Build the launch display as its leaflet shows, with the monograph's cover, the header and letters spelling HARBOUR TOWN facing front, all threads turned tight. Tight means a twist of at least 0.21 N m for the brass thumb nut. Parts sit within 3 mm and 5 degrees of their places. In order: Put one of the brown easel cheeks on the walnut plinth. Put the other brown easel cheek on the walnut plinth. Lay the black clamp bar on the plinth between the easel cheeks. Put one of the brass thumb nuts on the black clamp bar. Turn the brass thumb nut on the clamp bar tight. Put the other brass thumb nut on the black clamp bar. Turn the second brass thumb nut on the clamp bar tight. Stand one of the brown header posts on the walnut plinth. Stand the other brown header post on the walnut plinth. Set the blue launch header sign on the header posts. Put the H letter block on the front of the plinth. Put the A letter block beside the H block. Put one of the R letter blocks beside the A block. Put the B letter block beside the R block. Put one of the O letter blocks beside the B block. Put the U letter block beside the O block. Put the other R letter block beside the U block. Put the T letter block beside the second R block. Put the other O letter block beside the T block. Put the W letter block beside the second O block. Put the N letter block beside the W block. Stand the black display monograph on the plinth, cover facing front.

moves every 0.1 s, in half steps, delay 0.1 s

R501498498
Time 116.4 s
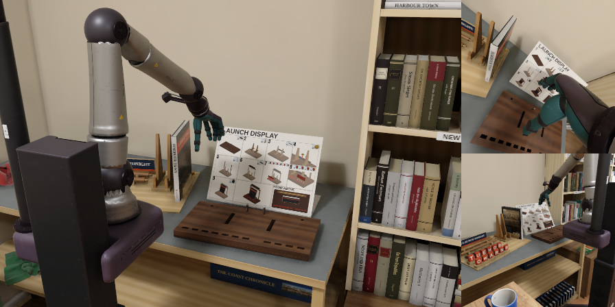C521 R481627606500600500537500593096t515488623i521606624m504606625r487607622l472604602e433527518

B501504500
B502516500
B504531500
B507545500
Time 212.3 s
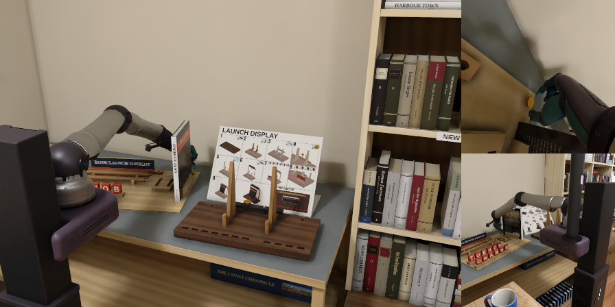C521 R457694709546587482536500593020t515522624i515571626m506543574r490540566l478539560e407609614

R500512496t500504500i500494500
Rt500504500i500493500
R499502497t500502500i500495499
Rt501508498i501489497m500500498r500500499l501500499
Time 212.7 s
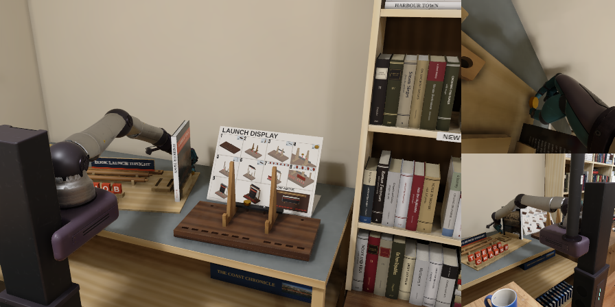C521 R458697709546587482536500593014t515526624i515565626m506543574r490540566l478539560e407612614

Rt502515496i503484494m500500497r500500497l501500497
Rt503518495i503483494m500500497
Rt503519495i503482494m500500497r500500497l501500497
R502498496m500500497r500500497l501500497
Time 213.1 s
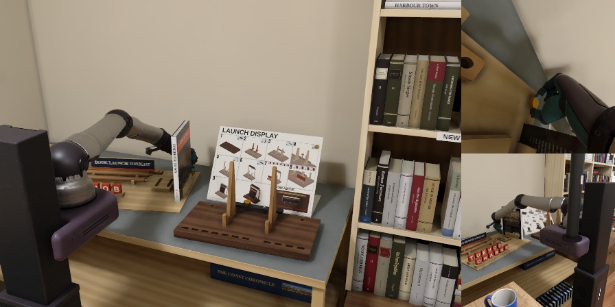C521 R457697710546587482536500593012t514526624i515563625m507544571r490540563l479539557e407612614

R502490496t503518495m500500497
R502480496m500500497r500500497l500500498
R501468498m500500497r500501497l500500498
R499460497
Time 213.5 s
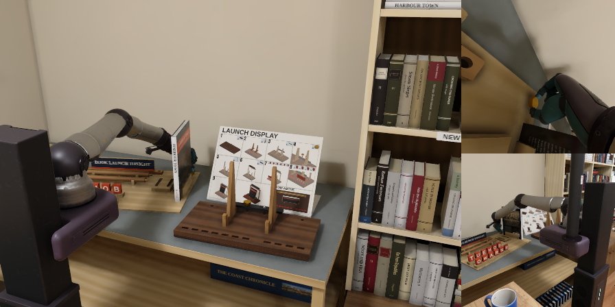C521 R458696709546587482536500593012t515526624i515563625m507544568r490540560l479539554e407611614

R499468497m500500497r500501498l500501498
R500482496
hold
Rm500501498r499501499l500501499
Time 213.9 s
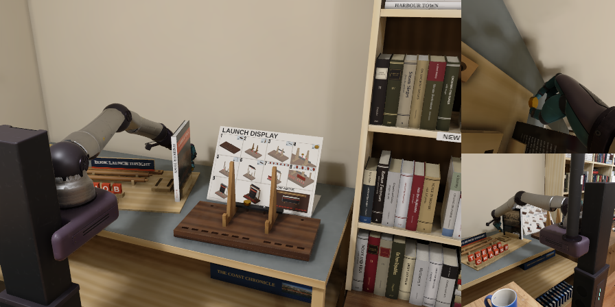C521 R457692710546587482536500593012t515526624i515563625m507544565r490541557l479540552e406607614

hold
hold
R490476502r500501499l500501499
R478452505
R463418509
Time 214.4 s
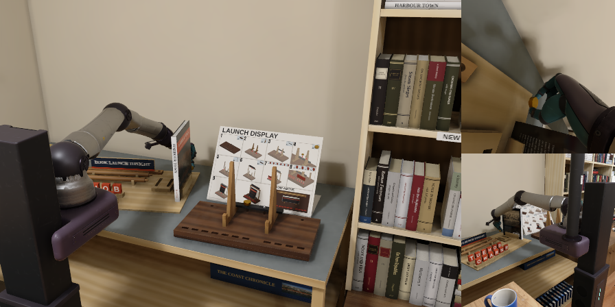C521 R457690710546587482536500593012t515526624i515563625m507545563r490542556l478541551e406606614

R453396506
R448378502500498500500
R451368492500496500500e479400479
R459364478500494500500
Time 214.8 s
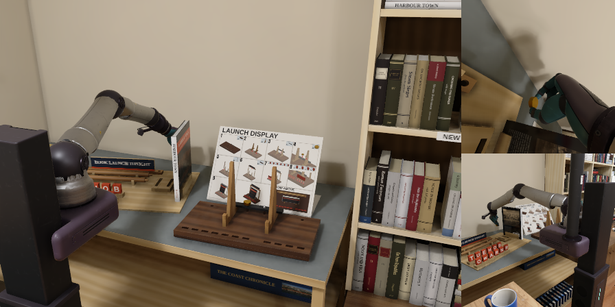C521 R449673711546587483535500594012t515526624i515563625m507545563r490542556l478542550e402595613

R466362464500494500500
R477366447500492500500
R485368435500492500500
R496374425499490502500
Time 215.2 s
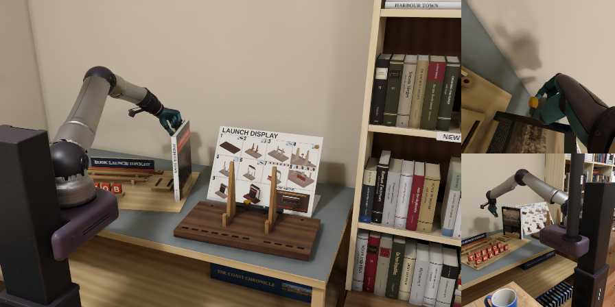C521 R443650706547587485531499595012t515526624i515563625m507545563r490542556l478542550e399574606

R508380415499488502500
R525392406499486502500
R541406400500484500500
R565428396500484500500
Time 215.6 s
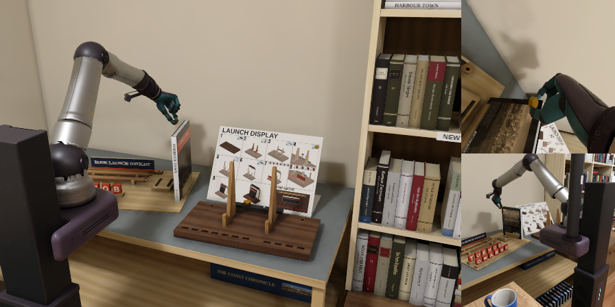C521 R445631692548587489524499597012t515526624i515563625m507545563r490542556l478542550e399554591

R582452398500484500500
R600482404497484501500
R611504411497484501500
R618526421500484500500
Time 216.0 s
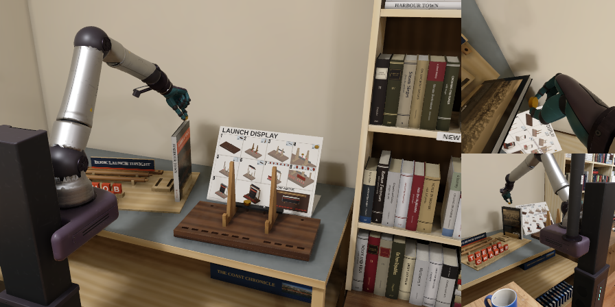C521 R459623676549587493514500599012t515526624i515563625m507545563r490542556l478542550e406541576

R621540429500484500500
R620550431500486500500
R619554433500486500500
R616554429502486501500
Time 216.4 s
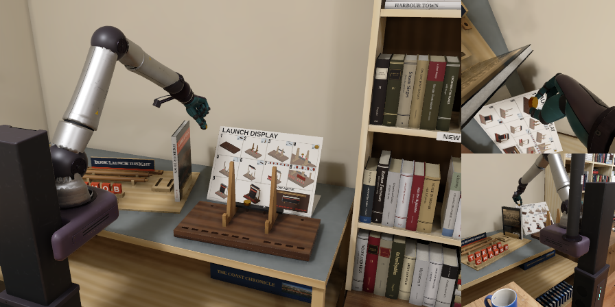C521 R479630664549587497505500600012t515526624i515563625m507545563r490542556l478542550e419541569

R612554423502486501500
R607554416502486501500
R602554412500488500500
R599552405500488500500
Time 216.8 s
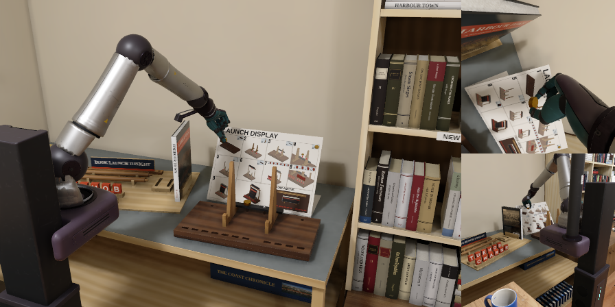C521 R498640652549587501497500600012t515526624i515563625m507545563r490542556l478542550e439545559

R594552401500488500500t501518495r500501500
R588550396502488501500
R581550390502488501500
R576552388502490501500
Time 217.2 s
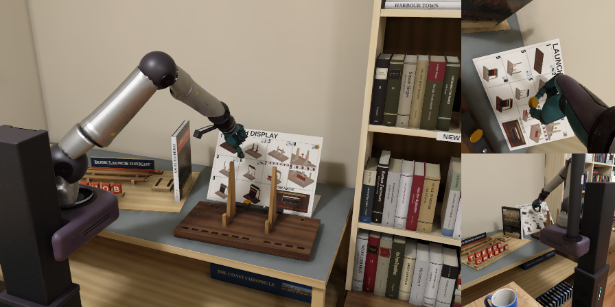C521 R514649636549587505490500599012t515526624i515563625m507545563r490543556l478542550e456554542

R572558388500490500500
R567568392500490500500
R561580401500490500500e550608395
R548592419e542610416
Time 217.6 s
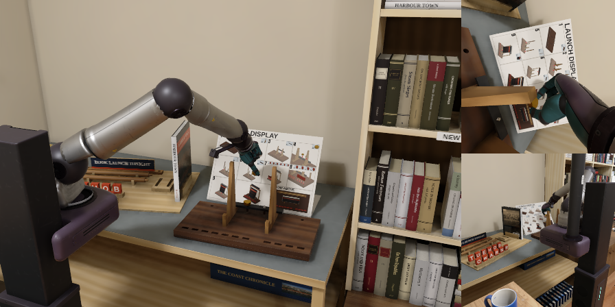C521 R526660617548587508484500599012t515526624i515563625m507545563r490543556l478542550e468568522

R535600441501494498500e534602443
R517594464
R506580483
R499550493500500500500
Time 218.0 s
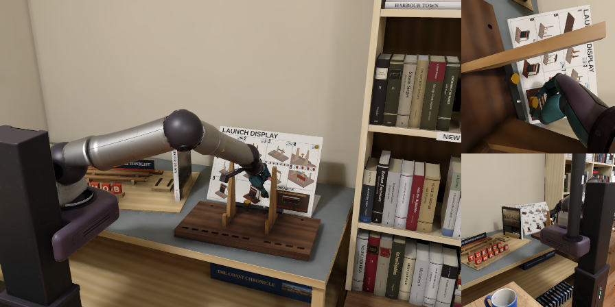C521 R532676608548587510481500598012t515526624i515563625m507545563r490543556l478542550e474585511

hold
hold
hold
hold
R497498501
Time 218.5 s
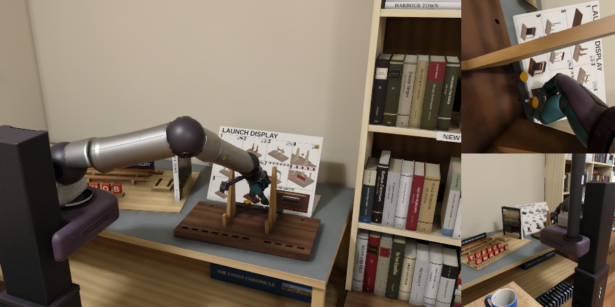C521 R532681607548587510481500598012t515526624i515563625m507545563r490543556l478542550e476590511

hold
R498500504498500499500
R498500504495500497500
R498504504
R499506502
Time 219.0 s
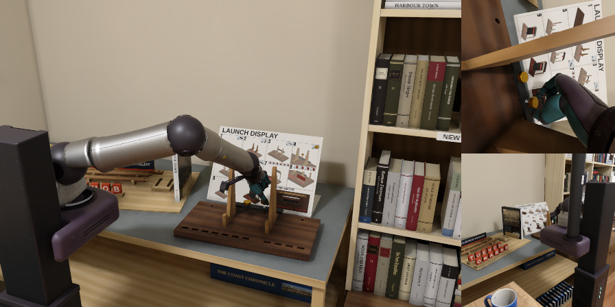C521 R533681608549587508481502598012t515526624i515563625m507545563r490543556l478542550e476589512

R498508499
R498508499
R496510500
R496510500
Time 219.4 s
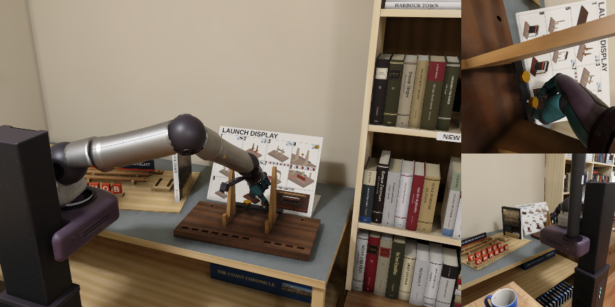C521 R533683608549587507481503598012t515526624i515563625m507545563r490543556l478542550e476589514

hold
hold
R496502498
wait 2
R496502498500512504500t501509498i502491498
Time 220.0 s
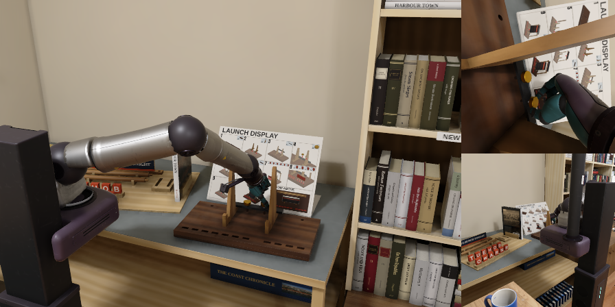C521 R533684608549587507481502598012t514527624i515563625m507545563r490543556l478542550e476590514

R496502500502526510500t501500500i500499500
R496504500501536512500t500498500i500502500
R497504501503540512500t501496500i500504500
R498500499502540510500t501497500
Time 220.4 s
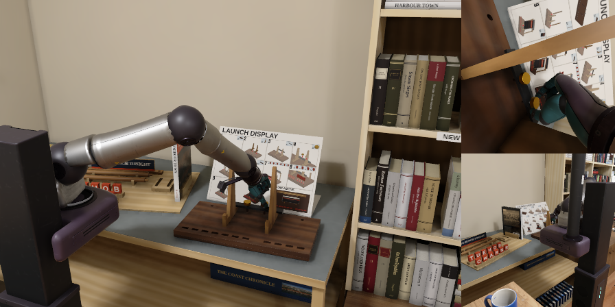C521 R532685608545589501495501600015t514525624i515565626m507545563r490543556l478542550e475585519

R501496498502538510500
R518494495502526505500t501501500i500503500m500499505r500498503l500498503
R533494496501514503500m500499506r500499503l500499503
R535496515m500500506r500498507l501498506
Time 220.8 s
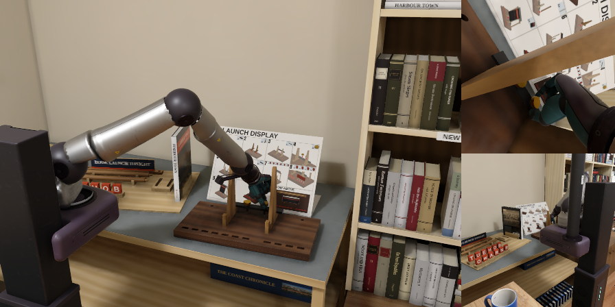C521 R534685608540591494514500599018t515523624i515569626m507544565r490542557l478541552e472577531

R521498535m499500506r500499504l501499503
R490498535m499500505
R464498520500500500500m500500502r500500502l501499503
R443498513m500500502
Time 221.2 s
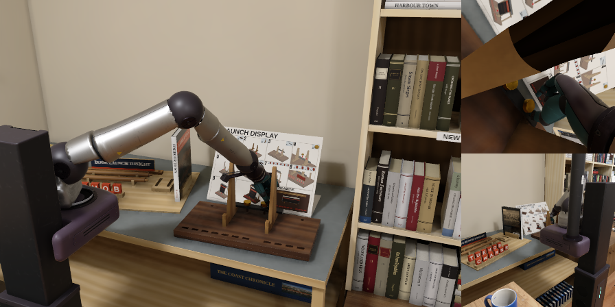C521 R537685612540591494515500599021t512521624i515570626m506544572r490541562l478539556e473579535

R436498509t505504500r500500502l500500502
R439498475t509508500r500500502l500500501
R457496437t511514499l500501501
R497498432t507513499r500499501
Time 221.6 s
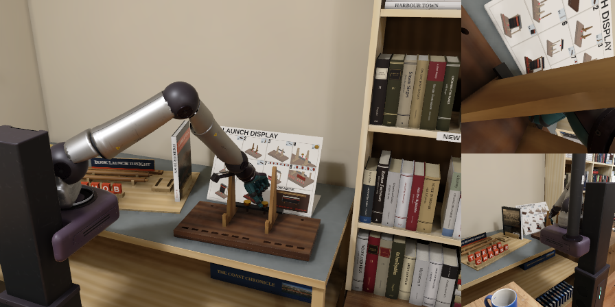C521 R528685611540592494515500599021t514520625i515570626m506544573r490541565l479539559e470573537

R531498455t500502500
R551500478t498498500m500500501
R561500485i499497499
R556500518t498498500i498493499
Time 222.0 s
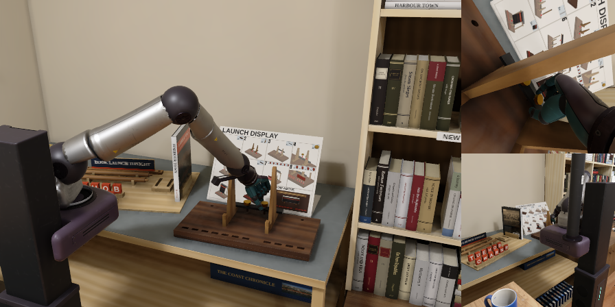C521 R531685605540592494514500599020t516525624i516578627m506544574r490540566l479539559e471574529

R533498560i499489498
R496498569i500494499
R465498545i500499500
R446496521r500500501
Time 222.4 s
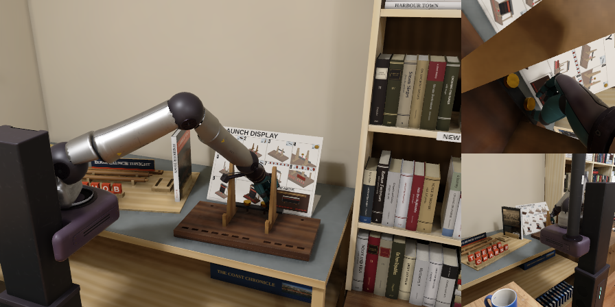C521 R537685611539592494515500599019t513521624i515568625m506544574r490540566l479539559e474579533

R437496512t504504500i500501501
R441496476t508508500i500501500
R457496437t510514499
R498498430t507513499
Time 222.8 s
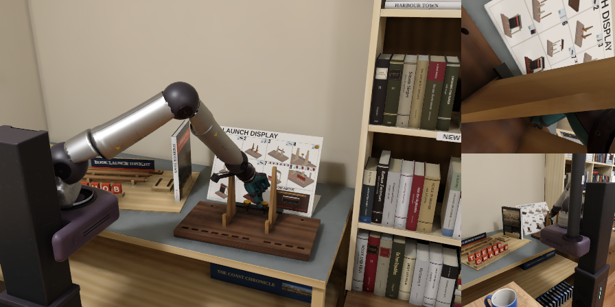C521 R528685611540592494515500599021t514520625i515570626m506544574r490540566l479539559e470573537

R531500455t501502500
R551500478t498498500
R562500486i499497500
R556498518t498498500i499493499
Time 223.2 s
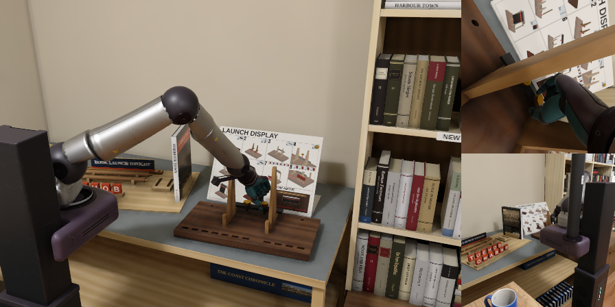C521 R531685605540592494514500599020t516525624i515578626m506544574r490540566l479539559e471575529

R533498560i500489499
R496498569i500495499
R465498545i500499500
R446498521i500501500
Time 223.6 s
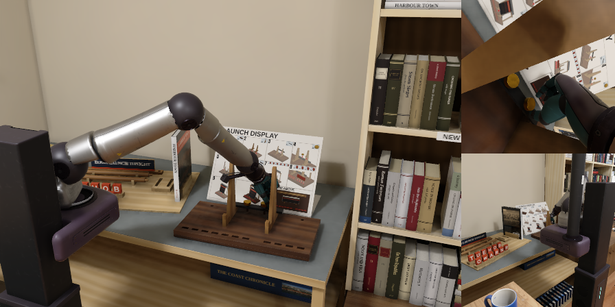C521 R537685611539592494515500599019t513522625i515568625m506544574r490540566l479539559e474580533

R435496511
R441496476t509508499i500501500
R459496438t510514499
R498498430t506512499
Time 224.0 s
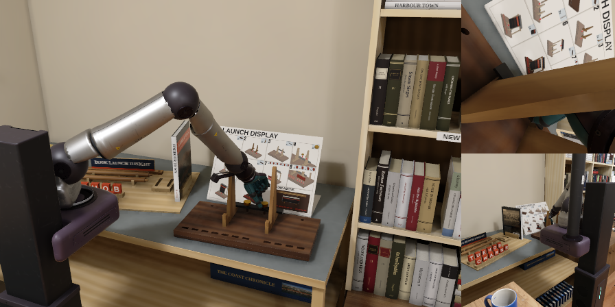C521 R528685611540592494515500599021t515521624i515569625m506544574r490540566l479539559e470573537

R531500453t500502500
R551500478t498498500
R562498486
R556500518i499493499
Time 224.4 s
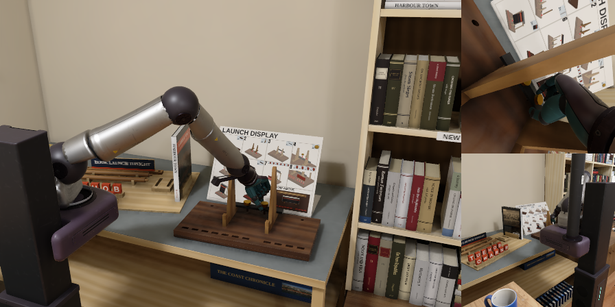C521 R531685605540592494514500599020t516525624i516578626m506544574r490540566l479539559e472575529

R536498559i499490499
R496498569
R463498544i500499500
R444498520
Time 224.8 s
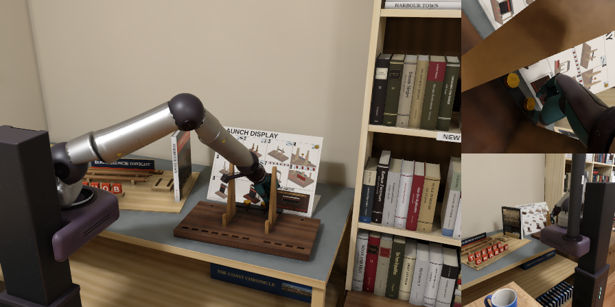C521 R537685611540592494515500599019t513522624i515569625m506544574r490540566l479539559e474580533

R435496511t504504500i500501500
R441496476t508508500
R459496438t509514500
R500498431t505512499
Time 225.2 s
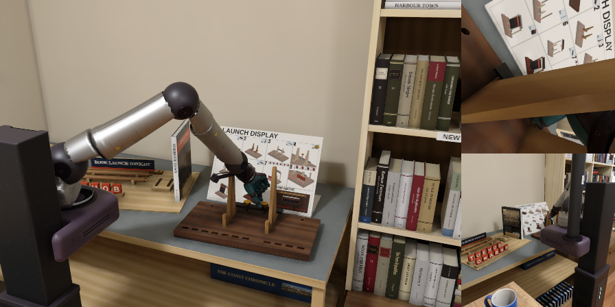C521 R528685611540592494515500599021t515521625i515570625m506544574r490540566l479539559e470574537

R533498454t500502500
R551498478t498498500
R562498477
R548500474i499493499
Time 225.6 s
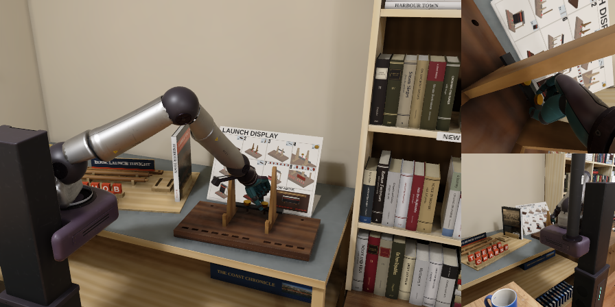C521 R531685605540592494514500599020t516525624i515578626m506544574r490540566l479539559e472575529

R526498479i500489499
Ri501491499
hold
Ri501494500l500499500
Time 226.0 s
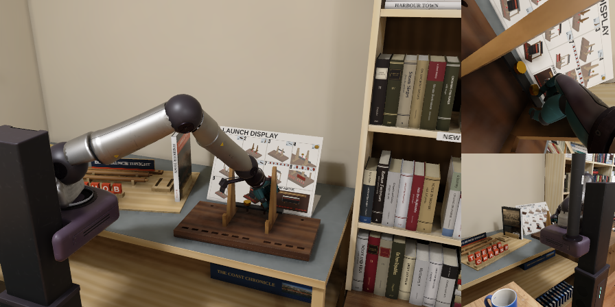C521 R536685601540592494515500599017t516524624i514570625m506543574r490540566l479540559e473579524

Rt499499500i501495500
R503498521
R507498563t498499500
R499500580t498500500l499500501
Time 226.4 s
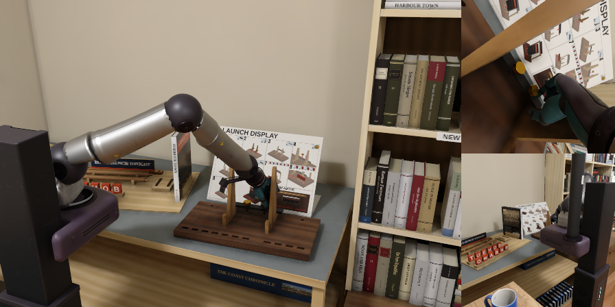C521 R537685603540592494515500599016t516523624i515566625m506543574r490540566l479539559e473579525

R475500561i500502500
R452498530i499504500
R439496517t502503500l501500500
R436496496t507506500
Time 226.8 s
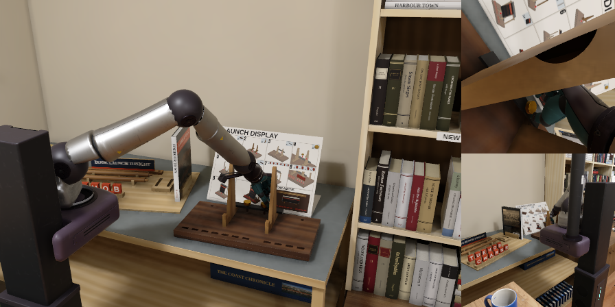C521 R534686612540591493515500599024t508517625i515568625m506544574r490540567l478539560e473578535

R446496452t510511499
R477496433t509515499i500501500
R517498442t503506499
R543500470t499500500
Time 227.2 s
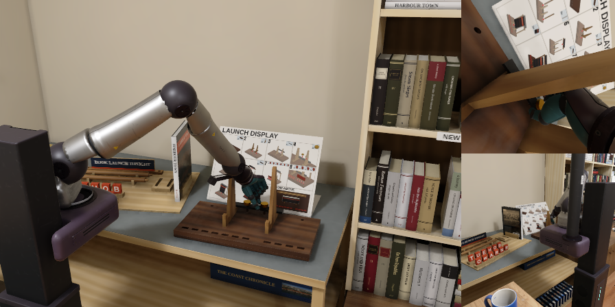C521 R527685606540591494515500599015t517526624i515569625m506544574r490540567l479539560e470572534

R557500479t498497500
R561498498i499496500
R547498540i499491499
R514498569i500490499
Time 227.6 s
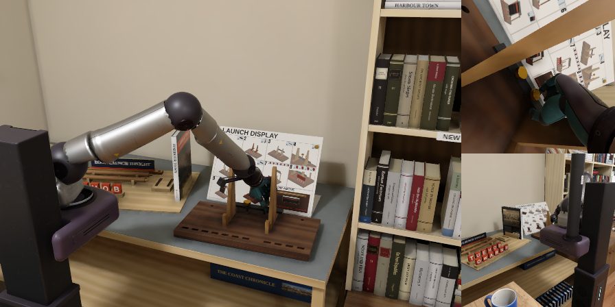C521 R536686604540592494515500599019t516524624i515573626m506544574r490540567l479539560e473578527

R478498560t499500500i500498499
R452498530
R440496518i500502500
R438496495t506507500
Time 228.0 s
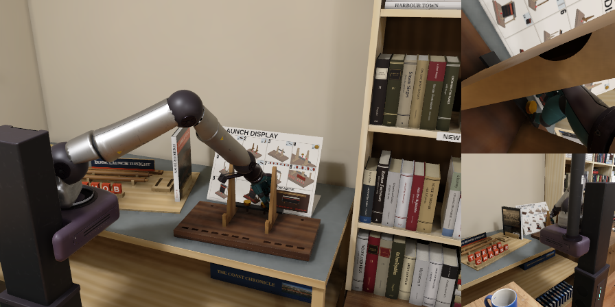C521 R534686612540591493515500599024t508517624i515569625m506544574r490540567l479539560e473578535

R447496453t509512500
R477496431t508515499
R517498442t503506499
R542500469t499499500
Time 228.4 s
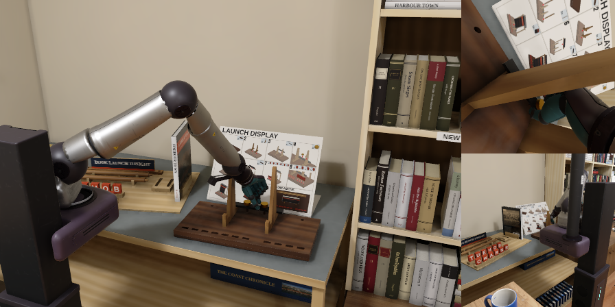C521 R527685605540591494515500599015t517526624i515570625m506544574r490540567l479539560e470572534

R559498479
R561498498i499495500
R549498541i499491499
R514498569t499499500i500491499
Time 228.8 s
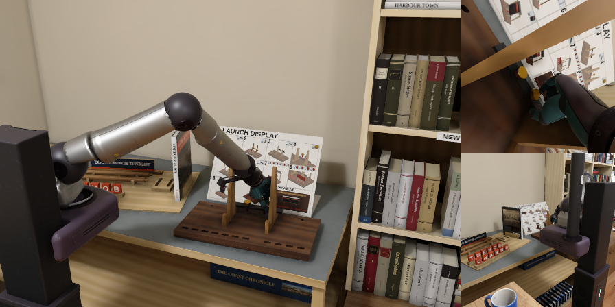C521 R536686604540592494515500599018t516525624i515573626m506544574r490540567l479539560e473578526

R478498560i500498500
R452498530
R439496517i500501500
R438496495t507506500
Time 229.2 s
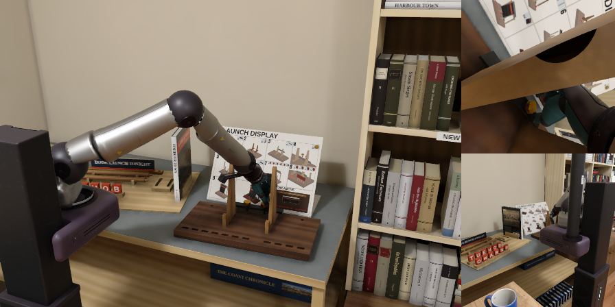C521 R534686612540591493515500599024t508517625i515569626m506544574r490540567l479539560e473578535

R447496453t509511500
R477496433t508515499
R517498442t502505499
R542500469t499500500
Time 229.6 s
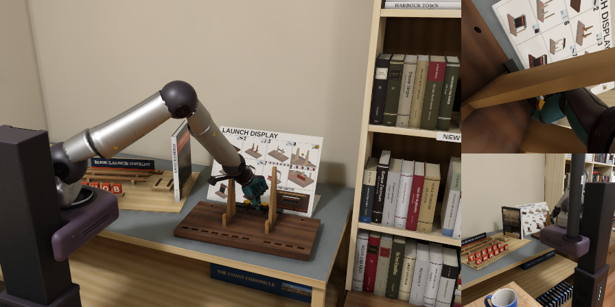C521 R527685605540591494515500599015t517526624i515569625m506544574r490540567l479539560e470572534

R559500479t498497500
R561498498
R549500541i499491499
R514498569i500491499
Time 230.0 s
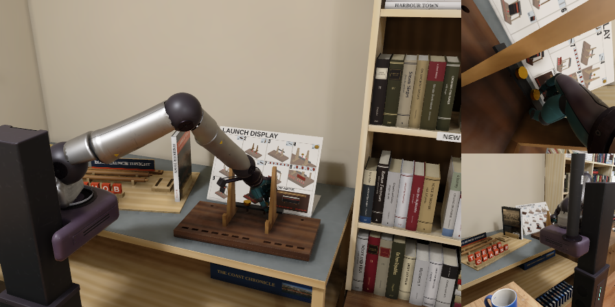C521 R536686604540592494515500599019t515524624i515573626m506544574r490540567l479539560e473578526

R479498558i500498500
R452498530
R439498520t501504500i500501500
R437496497t505507500i500501500
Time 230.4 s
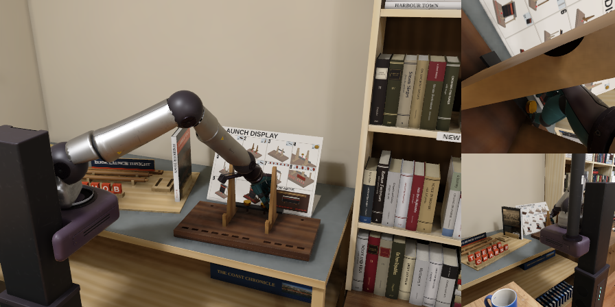C521 R534686612540591493515501599025t509516625i515569625m506544574r490540567l479539560e473578535

R447496453t509512499
R479496432t507516498
R517498442t502506499
R542500469t499499500
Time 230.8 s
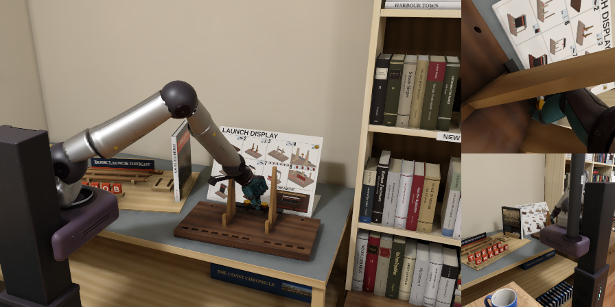C521 R527686606540591494515500599015t517527624i515570625m506544574r490540567l479539560e470572534

R557500479
R561500498i499496500
R549500541i499491499
R516498568i500490499
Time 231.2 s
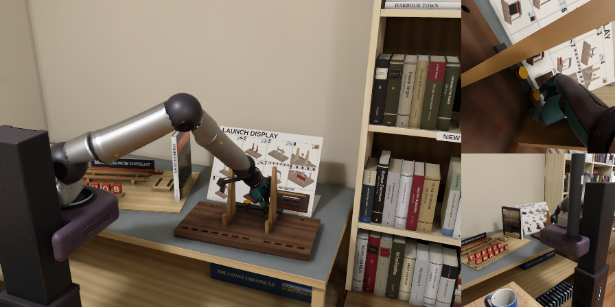C521 R536686604540592494515500599018t516525624i515573626m506544574r490540567l479539560e473578526

R479496558i500498500
R452496530t499499500
R439496522t501505500i500502500
R437498497t505507500i500501500
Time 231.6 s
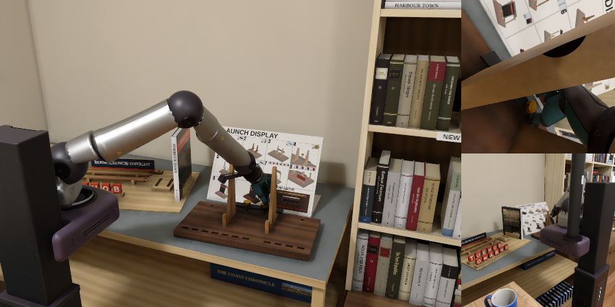C521 R534686612540591493515501599025t509516624i515569626m506544574r490540567l479539560e473579534

R447496453t509512500
R477496431t507516499
R517498442t502506499
R542500469t499499500
